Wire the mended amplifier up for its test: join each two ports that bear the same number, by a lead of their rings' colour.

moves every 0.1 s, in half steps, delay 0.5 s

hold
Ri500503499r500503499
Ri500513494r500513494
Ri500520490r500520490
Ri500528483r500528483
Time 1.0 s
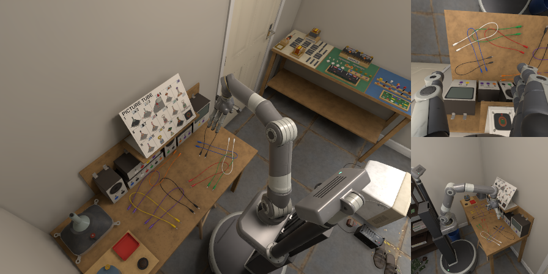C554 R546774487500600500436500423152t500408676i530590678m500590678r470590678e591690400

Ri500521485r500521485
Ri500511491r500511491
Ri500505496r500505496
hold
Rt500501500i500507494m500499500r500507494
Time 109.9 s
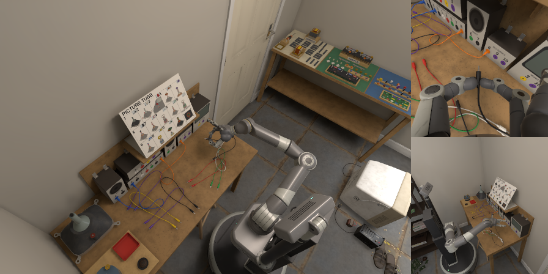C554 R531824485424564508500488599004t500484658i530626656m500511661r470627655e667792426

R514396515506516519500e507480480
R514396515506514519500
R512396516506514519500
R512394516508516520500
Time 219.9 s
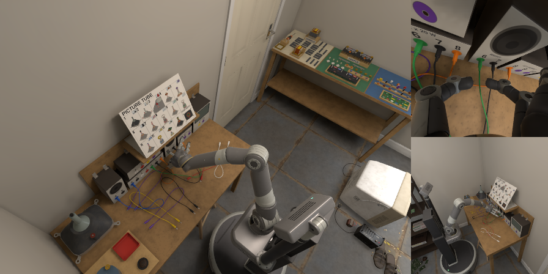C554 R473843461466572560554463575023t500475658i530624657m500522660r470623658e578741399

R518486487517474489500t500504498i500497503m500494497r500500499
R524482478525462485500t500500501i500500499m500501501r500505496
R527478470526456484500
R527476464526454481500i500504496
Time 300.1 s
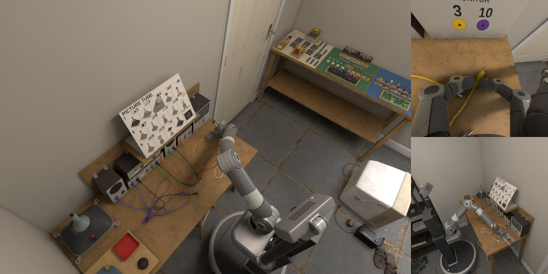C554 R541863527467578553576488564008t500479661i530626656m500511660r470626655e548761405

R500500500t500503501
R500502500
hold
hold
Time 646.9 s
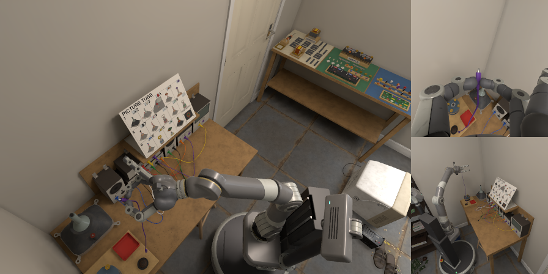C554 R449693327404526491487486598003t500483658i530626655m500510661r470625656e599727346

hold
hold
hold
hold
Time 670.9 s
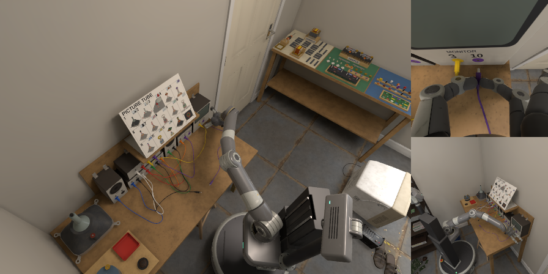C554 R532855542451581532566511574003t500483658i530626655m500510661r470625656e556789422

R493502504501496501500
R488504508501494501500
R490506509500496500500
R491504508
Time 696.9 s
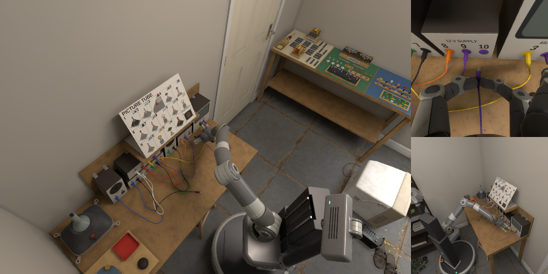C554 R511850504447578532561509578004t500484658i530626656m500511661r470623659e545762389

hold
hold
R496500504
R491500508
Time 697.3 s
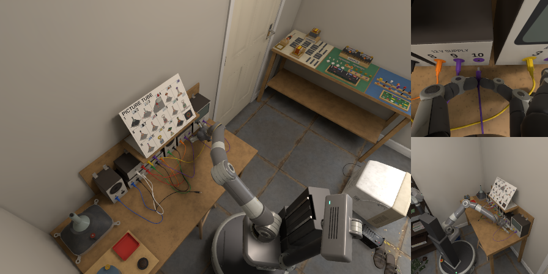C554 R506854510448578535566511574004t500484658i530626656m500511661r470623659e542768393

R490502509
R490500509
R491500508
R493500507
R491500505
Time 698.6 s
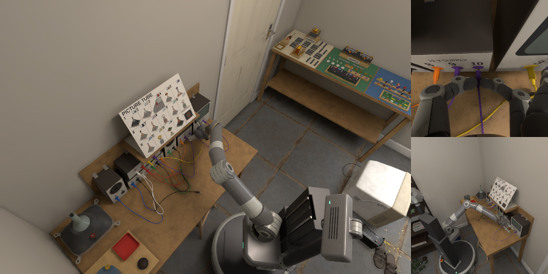C554 R503855513448578535566510574004t500484658i530626656m500511661r470623659e541771395

R490498504
hold
R493500504501498501500
R493500504
hold
R493498504
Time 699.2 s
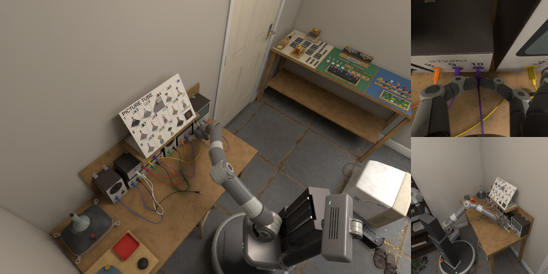C554 R503854513449578535566510574004t500484658i530626656m500511661r470623659e541771395

hold
R491498505
R488498505
hold
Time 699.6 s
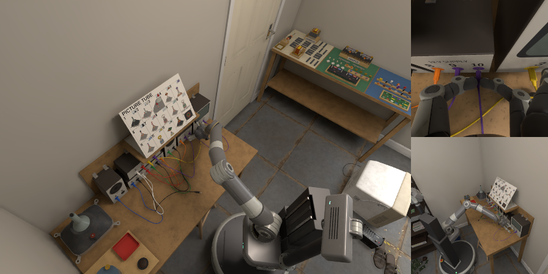C554 R502855514448578535566510575004t500484658i530626656m500511661r470623659e541772395

hold
R493498504t500494501i500499501m500504498r500503497
R497498503t500491501m500513499
R500500500t500490501m500515499r500503497
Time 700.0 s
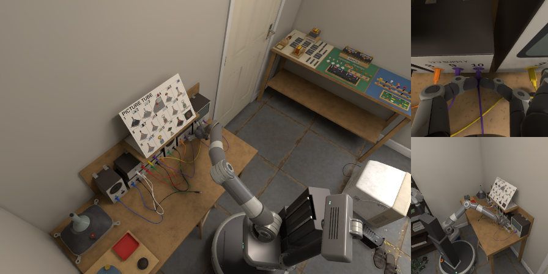C554 R502854514448578535566510575004t500484658i530626656m500511661r470623659e541772395

R504502499t500494500m500511501r500504495
Rt500499500m500502501r500505495
R501498499m500498501r500506494
R504490496501500499500r500505494
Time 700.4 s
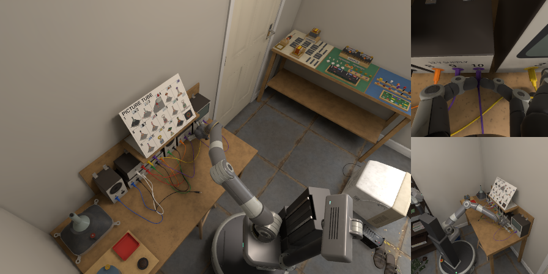C554 R502854514448578535566510574004t500483658i530626656m500511660r470623659e541772395

R507480493507498499500t500501500r500504495e498488483
R512468489511496498500m500499500r500503496
R515460486514496498500r500502498
R513464488511498498500r500502498
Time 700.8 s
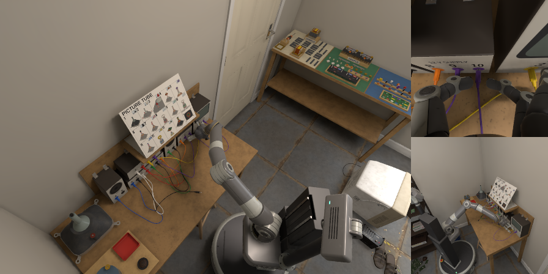C554 R502854514448578535566510575025t500475658i530625657m500523660r470623659e541771395

R510476491509498498500r500502498
R504490496
hold
hold
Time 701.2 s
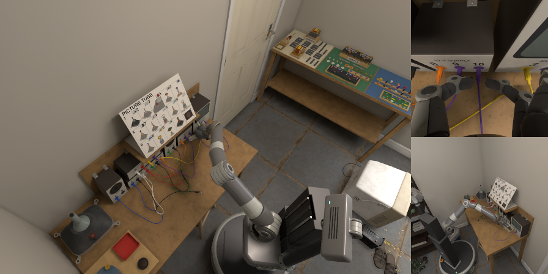C554 R503851513448577537565507576022t500476658i530625657m500521660r470624658e541768392

Rr500505496
R500498500t500492508m500508507
Rt500473518m500529518r500503497
Rt500447520m500547519
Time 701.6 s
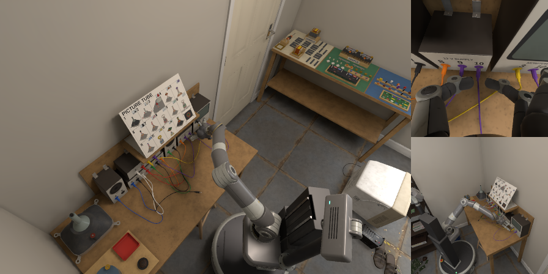C554 R506845511448574543564500577021t500477658i530625657m500521660r470622660e543763387

Rt500442510m500554510
Rt500458501
Rt500475496m500524497
hold
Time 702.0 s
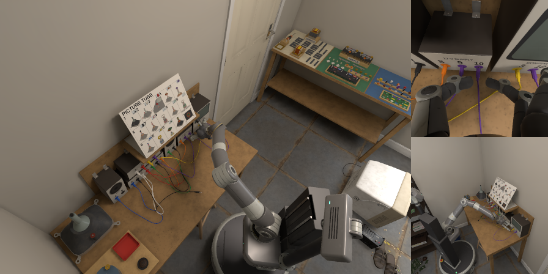C554 R506845511448574542564500577029t500473663i530625657m500526665r470625657e543763387

hold
Rt500503499m500500498
Rt500502500m500490503
Rt500523507m500477506
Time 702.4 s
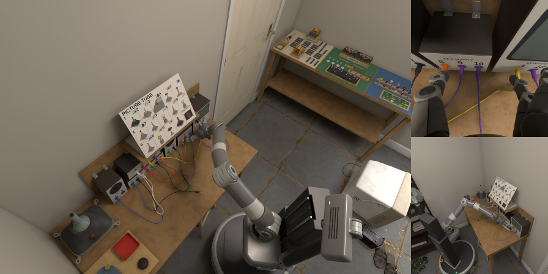C554 R506844511448574542564500577144t500415678i530625657m500582680r470625656e543763387

Rt500535509m500477506
Rm500476505
Rt500523503m500476502
Rt500514500m500476501
Rt500511499m500478499
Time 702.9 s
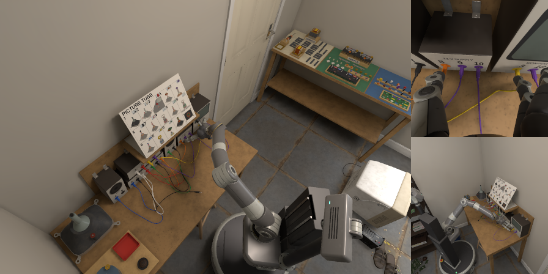C554 R506844511448574542564500577152t500411676i530625657m500587678r470625656e543763387

Rt500512498m500482498
Rt500514497m500487497
Rt500516496m500490497
Rt500515495m500492497
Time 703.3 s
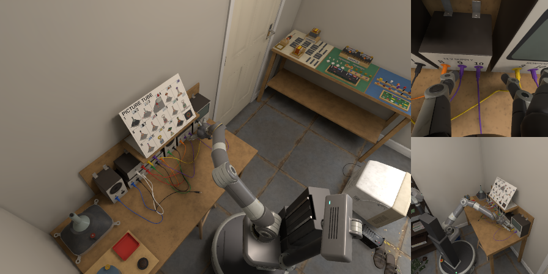C554 R506844511448574542564500577092t500442685i530625657m500558685r470625656e543763387

R500500500t500518494m500488496
R499504501t500512495m500493497
R497510503
R493518507
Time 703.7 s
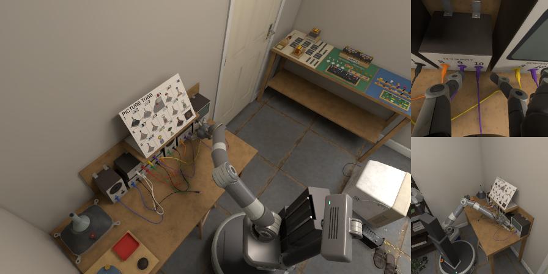C554 R506844511448574542564500577054t500456683i530625657m500533683r470625656e543763387

R491524508
R491530508
R493530504
R496522501
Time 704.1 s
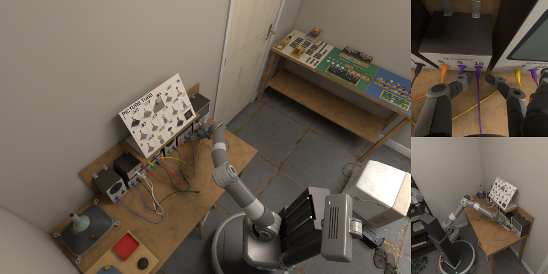C554 R506845511448574542564500577024t500475678i530625657m500522679r470625656e542764387

R500514500
hold
R500502500
hold
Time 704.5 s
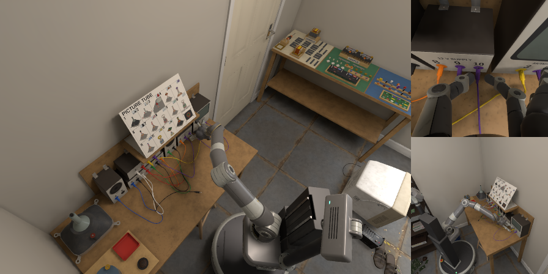C554 R504850512448574542564500577020t500477676i530625657m500521678r470625656e541767389

hold
hold
Rt500505500m500494500
hold
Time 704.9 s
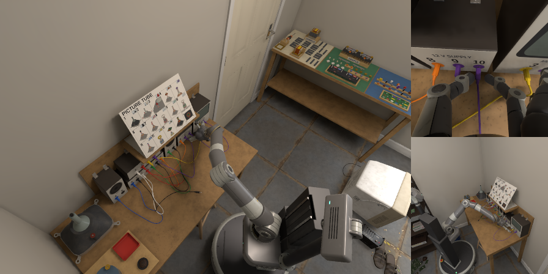C554 R503853513448574542564500577020t500477676i530625657m500521678r470625656e540768390

Rt500505500m500494500
Rt500505500m500494500
Rt500505500m500494500
Rt500501500m500497499
Rt500514494i500496504m500478489r500496504
Rt500527485i500493506m500459474r500493506
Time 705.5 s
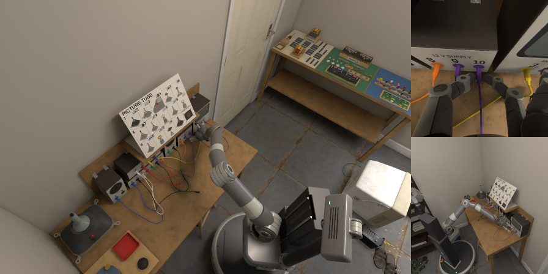C554 R503853513448574542564500577012t500481676i530625657m500516679r470625656e540768390

Rt500536478i500493506m500449462r500493506
Rt500536479i500492506m500449462r500492506
Ri500492506r500492506
Rt500534480i500492506r500492506
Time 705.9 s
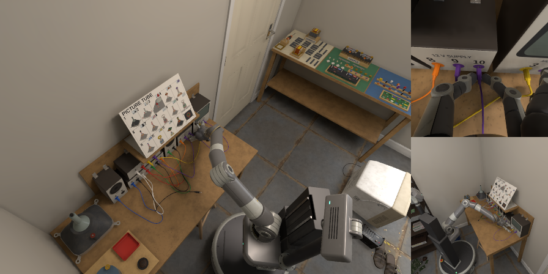C554 R503853513448574542564500577008t500483677i530625657m500514679r470625657e540768390

Ri500492505r500492505
Ri500492505r500492505
Ri500492505r500492505
Ri500504498r500505497
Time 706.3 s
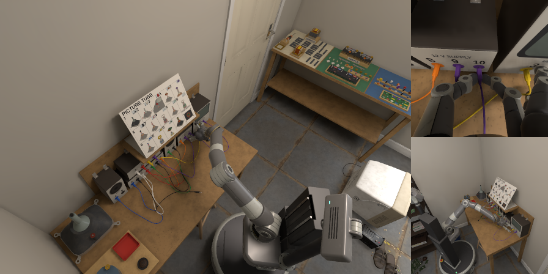C554 R503854513448574543564500577003t500486675i530616664m500513678r470617663e540768390

Ri500518486r500516487
Ri500520485r500516487
Ri500517485
Ri500507493
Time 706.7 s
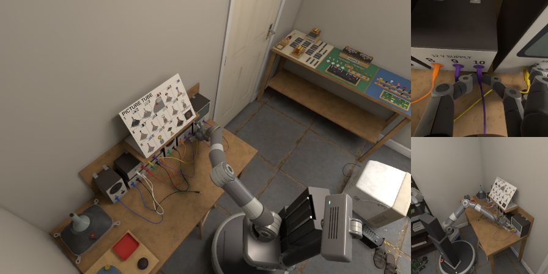C554 R503854513449574543564500577003t500486675i530608670m500513678r470610668e540768390

Ri500502498
Ri500500499
hold
hold
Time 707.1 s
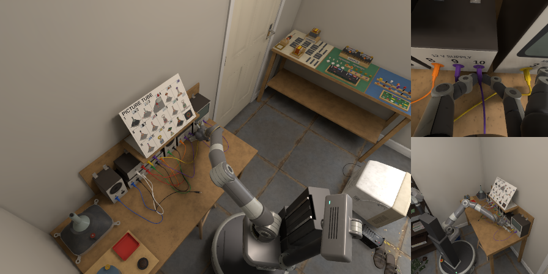C554 R503854513448574543564500577003t500486675i530624657m500513678r470624657e540768390

hold
R496498501
R490500504
R484500506
R481500506
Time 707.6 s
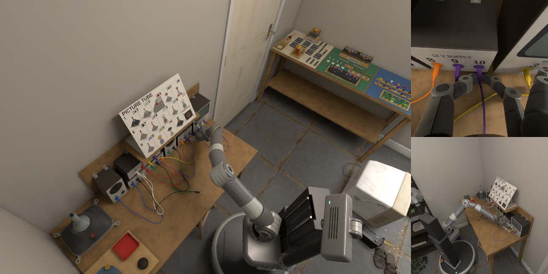C554 R503854513448574542564500577003t500486675i530622659m500513678r470626655e540768390

hold
hold
R483500505
R480500505
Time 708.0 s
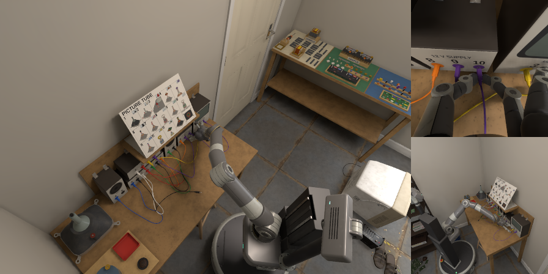C554 R503854513449575542564500577003t500486674i530621661m500513678r470626655e540769391

hold
R480500505
hold
hold
R481500506
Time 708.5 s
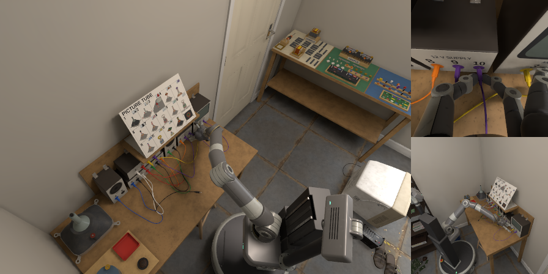C554 R503854513449575542564500577003t500486674i530621661m500513678r470626655e540769391

R480500508
R477500508
R477500508
hold
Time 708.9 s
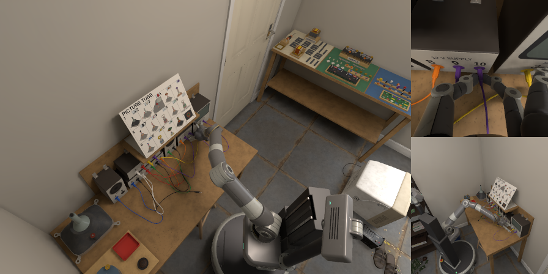C554 R502854513449575542564500577002t500488673i530621661m500513678r470626655e540769391

hold
R477498508
R480498508
Ri500507493
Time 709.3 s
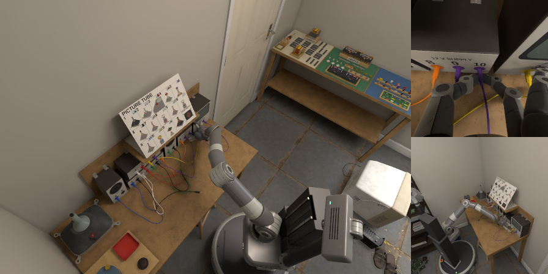C554 R502854513449575542564500577002t500488673i530621661m500513678r470626655e540769391

R484496506
Ri500507493
Ri500507493
R500500500500500500500i500507493
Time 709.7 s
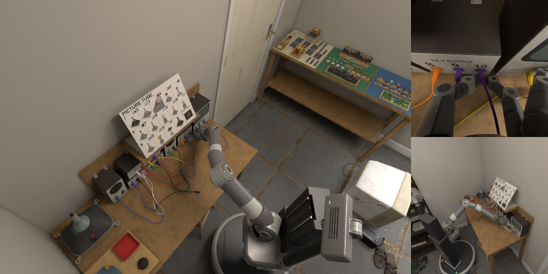C554 R501854513449575543565500576000t500493671i530622659m500506675r470627655e539770391

hold
Ri500503497
Ri500498502
Ri500496503
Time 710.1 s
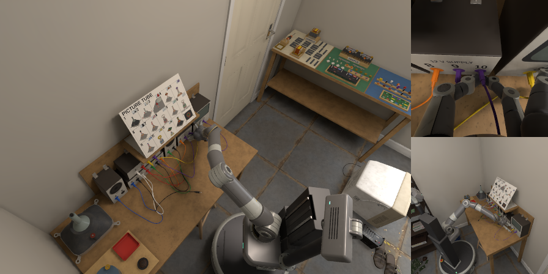C554 R500855514450575543565500576000t500492671i530625657m500507676r470627654e539770390

Ri500497503
hold
R499500499503498500500t500495502i500498502m500485492r500497503
R501500499510498496500t500485504m500514502
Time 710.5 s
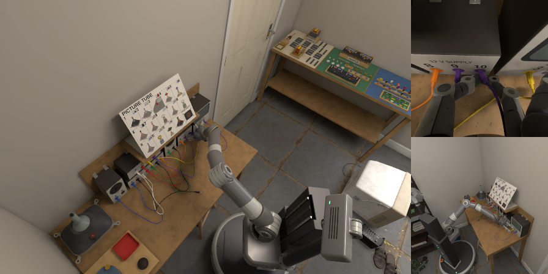C554 R501855514450575544566500575000t500492671i530630652m500507676r470627654e539770390

R503500497517496495500t500486504r500497503
R502498496520496495500m500513502r500498502
R504498496520496495500m500507501r500498502
R503498494520496495500t500497501m500502501
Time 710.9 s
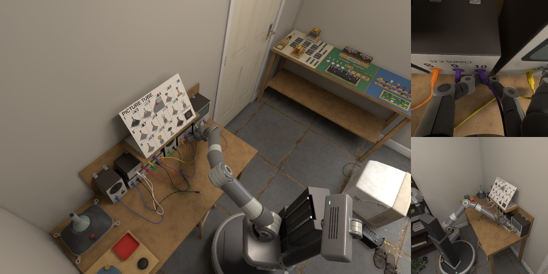C554 R501855514450574544566500575000t500492671i530627655m500507676r470627654e539770390

R504500496520496495500
R504500496519496494500t500497500r500501499
R506502497517498495500
hold
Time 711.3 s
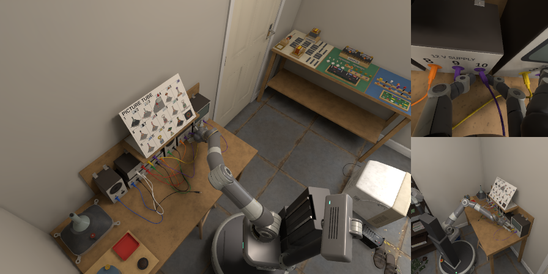C554 R501854513451570552564488576017t500479675i530624657m500520678r470624657e538768387

R501502499t500498501
hold
hold
hold
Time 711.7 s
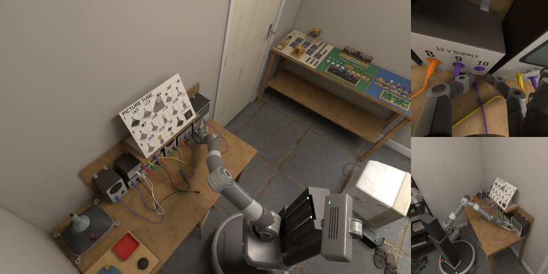C554 R502854513452564560561475575020t500477676i530624657m500521679r470624658e537767382

hold
R500500500
R503494494
R508488488t500499500
R517476477
R523466468t500501500
R527460464
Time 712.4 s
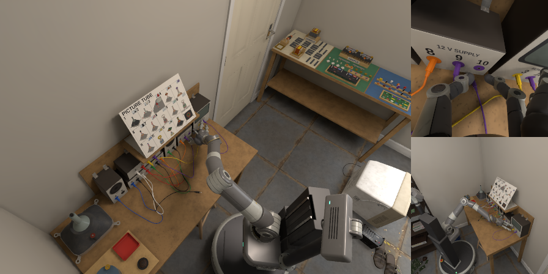C554 R503854512452562562561473575021t500476676i530624657m500521679r470624657e536767381

R526462466
R520474474
R511484485
R503492494
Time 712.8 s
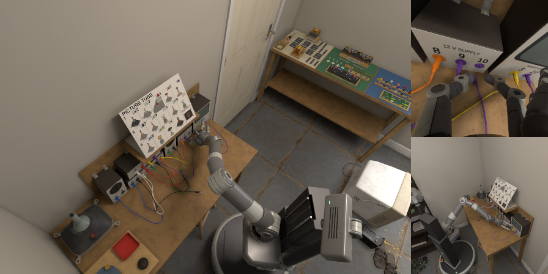C554 R505850509452562562561473574022t500476676i530624657m500521679r470624657e537764378

hold
hold
hold
Rt500490504m500510503
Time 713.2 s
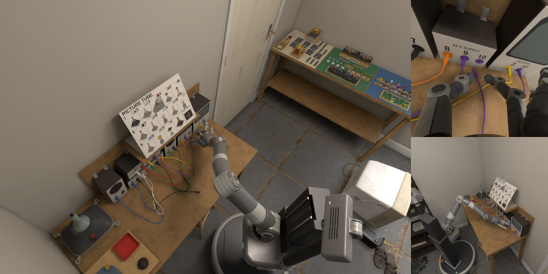C554 R510843502452562562561473574021t500477676i530624657m500521679r470624657e543756372

Rt500468507m500532506
Rt500445504m500554503
Rt500445498m500557496
Rt500456492m500539493
hold
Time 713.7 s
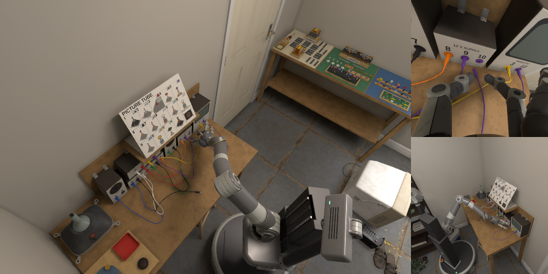C554 R511843502452562562561473574021t500476676i530624657m500521679r470624657e544754371

hold
Rt500495498
Rt500503499m500498499
Rt500504500m500490502
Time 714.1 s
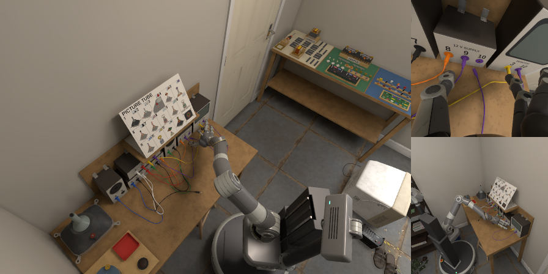C554 R510843502452562562561473575131t500424682i530624657m500579682r470624657e544754371

Rt500525507m500477506
Rt500536509m500477505
Rt500534507m500476504
Rt500525503m500476502
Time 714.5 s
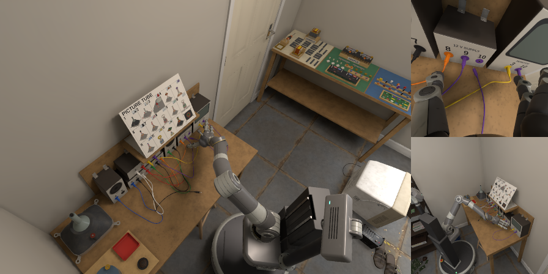C554 R510843502452562562561473575152t500408676i530624657m500590678r470624657e544754371

Rt500516500m500476500
Rt500513499m500477499
Rt500512498m500481498
Rt500514496m500485497
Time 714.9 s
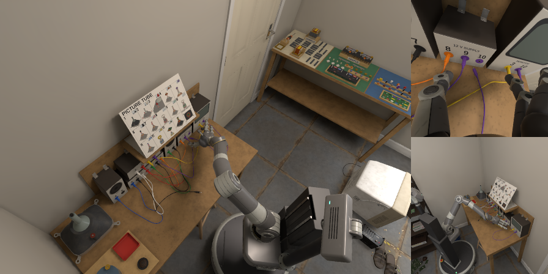C554 R510843502452562562561473575110t500433683i530624657m500567683r470624657e544754371

Rt500514495m500489496
Rt500514494m500492496
Rt500511494m500495497
R501500499t500493494m500514495
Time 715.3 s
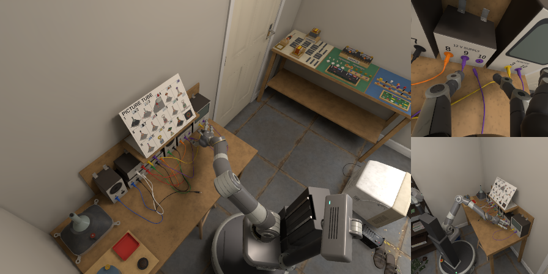C554 R510843502452562562561473575061t500454684i530624657m500538684r470624657e544754371

R510498496497500497500t500489488m500511481
R521496494493502493500t500491483
R544506492484506488500t500497485m500500488
R561520490475508482500t500503490m500493497e501500507
